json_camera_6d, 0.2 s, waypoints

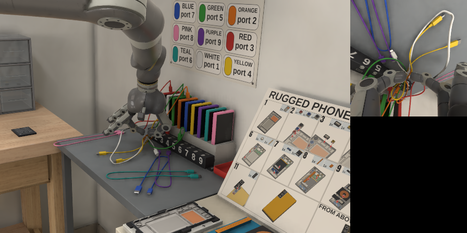R -92 56 1246, -7 79 60, -98 -16 10, 7, tips 0 -17 157, 30 119 162, 0 13 159, -30 124 158. Base. Camera 473, 4 -96 -29
{"arm": {"position": [-0.092, 0.056, 1.246], "rotation": [-0.173, 0.587, -0.791, -0.983, -0.158, 0.097], "gripper": 0.007, "thumb": [0.000, -0.017, 0.157], "index": [0.030, 0.119, 0.162], "middle": [0.000, 0.013, 0.159], "ring": [-0.030, 0.124, 0.158]}, "base": [0.000, 0.000, 0.000]}

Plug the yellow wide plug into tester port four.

{"arm": {"position": [-0.092, 0.057, 1.246], "rotation": [-0.174, 0.588, -0.790, -0.983, -0.158, 0.098], "gripper": 0.009, "thumb": [0.000, -0.017, 0.158], "index": [0.030, 0.124, 0.158], "middle": [0.000, 0.015, 0.160], "ring": [-0.030, 0.125, 0.157]}, "base": [0.000, 0.000, 0.000]}
